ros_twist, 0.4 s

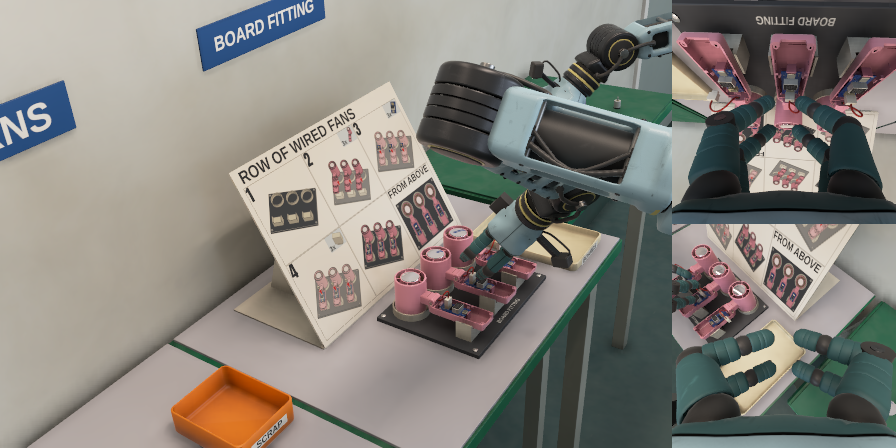R 452 -247 168, 54 45 -71, 65 -76 1, 16, tips 19 -16 109, 19 16 109, -19 16 109, -19 -16 109. L 425 0 87, 60 -12 -79, 13 99 -6, 20, tips 18 19 131, 19 -17 131, -19 -17 131, -19 17 131. Base. Camera 63 960 752, 47 -72 -50, -86 -51 -8

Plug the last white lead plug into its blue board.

right_twist: {linear: {x: 0.001, y: -0.002, z: -0.001}, angular: {x: 0.00, y: 0.00, z: 0.00}}
right_gripper: {position: 0.015}
right_thumb: {thumb_x: 0.000, thumb_y: 0.000, thumb_z: 0.000}
right_index: {index_x: 0.000, index_y: 0.000, index_z: 0.000}
right_middle: {middle_x: 0.000, middle_y: 0.000, middle_z: 0.000}
right_ring: {ring_x: 0.000, ring_y: 0.000, ring_z: 0.000}
left_twist: {linear: {x: -0.015, y: -0.183, z: -0.001}, angular: {x: 0.18, y: -0.08, z: 0.37}}
left_gripper: {position: 0.018}
left_thumb: {thumb_x: 0.000, thumb_y: 0.000, thumb_z: 0.000}
left_index: {index_x: 0.000, index_y: 0.000, index_z: 0.000}
left_middle: {middle_x: 0.000, middle_y: 0.000, middle_z: 0.000}
left_ring: {ring_x: 0.000, ring_y: 0.000, ring_z: 0.000}
cmd_vel: {linear: {x: 0.000, y: 0.000}, angular: {z: 0.000}}
